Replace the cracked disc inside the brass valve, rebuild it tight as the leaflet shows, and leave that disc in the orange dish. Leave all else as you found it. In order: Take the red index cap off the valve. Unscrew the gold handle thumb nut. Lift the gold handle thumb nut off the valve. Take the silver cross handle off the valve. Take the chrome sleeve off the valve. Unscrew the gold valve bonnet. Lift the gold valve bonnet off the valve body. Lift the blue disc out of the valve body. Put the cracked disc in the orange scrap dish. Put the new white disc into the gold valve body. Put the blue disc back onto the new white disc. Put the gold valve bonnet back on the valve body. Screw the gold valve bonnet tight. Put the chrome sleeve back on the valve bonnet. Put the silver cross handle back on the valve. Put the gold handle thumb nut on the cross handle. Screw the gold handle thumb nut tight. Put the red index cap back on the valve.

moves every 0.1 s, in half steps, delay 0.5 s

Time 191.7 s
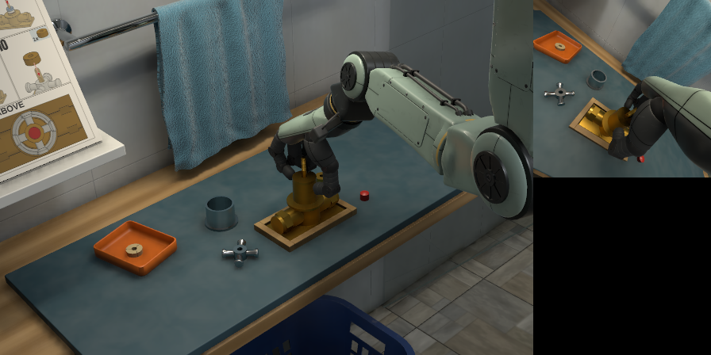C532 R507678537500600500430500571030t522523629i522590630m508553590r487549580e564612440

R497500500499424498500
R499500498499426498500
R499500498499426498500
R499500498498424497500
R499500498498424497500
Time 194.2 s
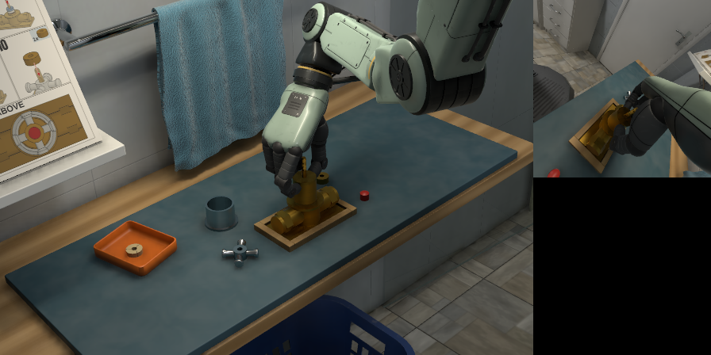C532 R506678537501600500436501423019t522529629i523581630m508552581r487549572e548605484

R503500500500576500500
R503500500500572500500
R503500500503568500500
R502500499503562500500
R502500499503556500500
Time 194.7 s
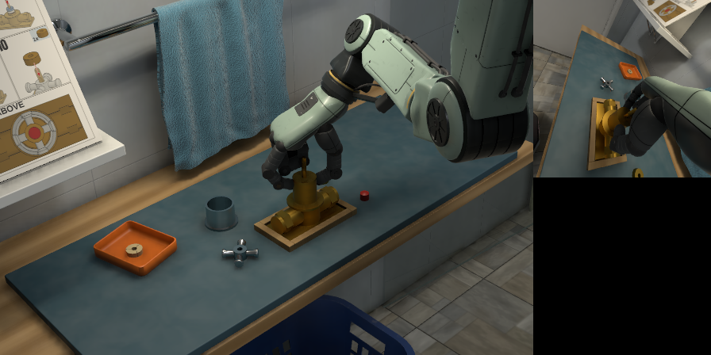C532 R506678537501600500402500480019t522529629i523581630m508553577r487550568e557611464

R503500500502552499500
R502500499500548500500
R502500499501546502500
R502500499503544500500
R502500499502544499500
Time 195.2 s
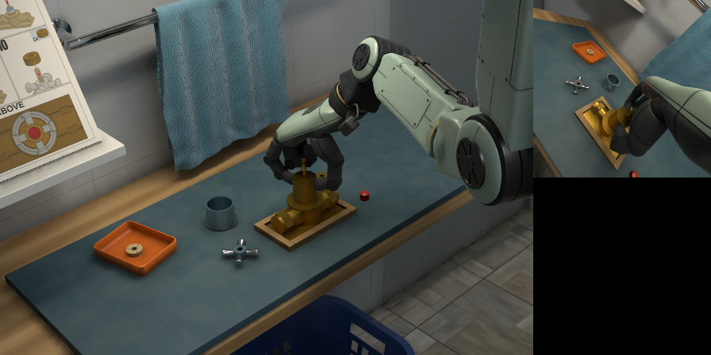C532 R507678537500600499415500552019t522529629i523581630m508553577r487551568e562612445

R502500499500544500500
R502500499500544500500
R502500499500544500500
R502500499500546500500
R502500499500548500500
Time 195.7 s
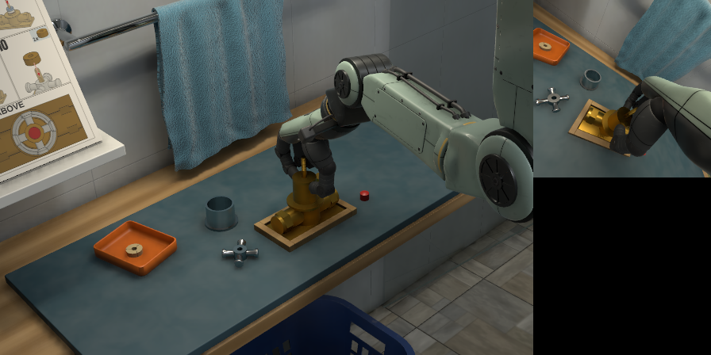C532 R507678537500600500447500585019t522529629i523581630m508553577r487551568e566612437

R502500499500550500500
R500500497500556500500
R500500497500562500500
R500500497500568500500
R500500497500572500500
